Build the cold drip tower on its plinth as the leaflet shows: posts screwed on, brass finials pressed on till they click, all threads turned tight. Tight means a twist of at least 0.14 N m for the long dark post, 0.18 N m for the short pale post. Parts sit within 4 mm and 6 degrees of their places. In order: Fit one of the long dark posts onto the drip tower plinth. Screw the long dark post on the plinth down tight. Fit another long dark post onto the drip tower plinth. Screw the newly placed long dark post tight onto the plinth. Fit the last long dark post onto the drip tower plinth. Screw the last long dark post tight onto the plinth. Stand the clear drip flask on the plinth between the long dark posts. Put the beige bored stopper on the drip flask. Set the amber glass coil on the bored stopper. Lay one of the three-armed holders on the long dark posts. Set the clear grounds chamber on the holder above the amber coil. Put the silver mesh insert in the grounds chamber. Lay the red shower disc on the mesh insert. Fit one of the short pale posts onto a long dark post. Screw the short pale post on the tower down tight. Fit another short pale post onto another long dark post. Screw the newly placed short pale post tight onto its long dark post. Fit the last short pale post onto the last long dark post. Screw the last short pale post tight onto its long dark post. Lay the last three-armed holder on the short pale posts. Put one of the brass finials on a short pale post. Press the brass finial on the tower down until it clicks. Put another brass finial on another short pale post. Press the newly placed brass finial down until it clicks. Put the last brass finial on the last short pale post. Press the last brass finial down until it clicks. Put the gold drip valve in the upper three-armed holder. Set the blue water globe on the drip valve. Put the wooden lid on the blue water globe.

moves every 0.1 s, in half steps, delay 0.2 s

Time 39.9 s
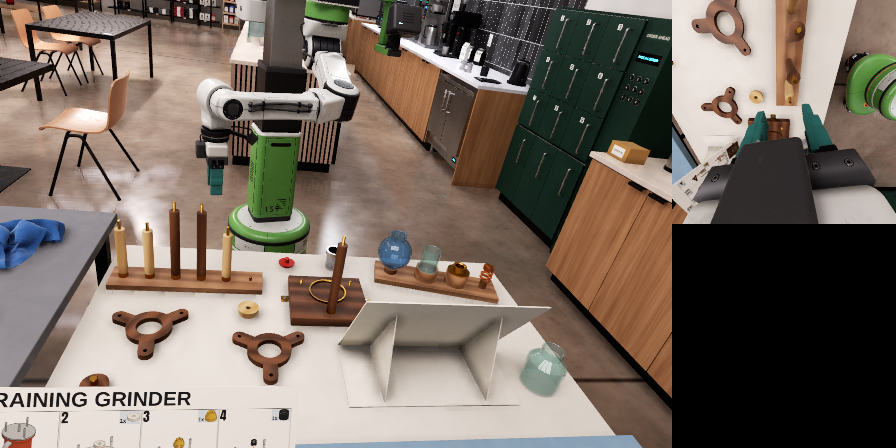C528 R436629516500600500462500592050e509570555

R487522504500494500500
R496510501500498500500
hold
R500500500
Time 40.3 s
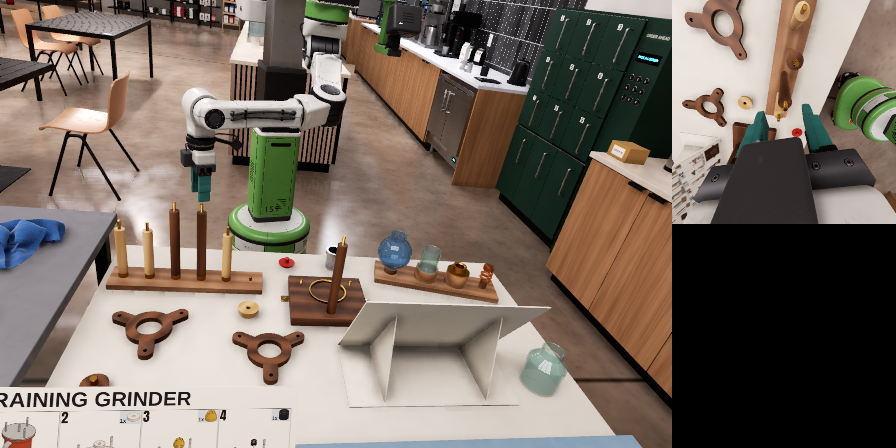C528 R429635518500600500449500586050e503574555

hold
hold
hold
R504510503
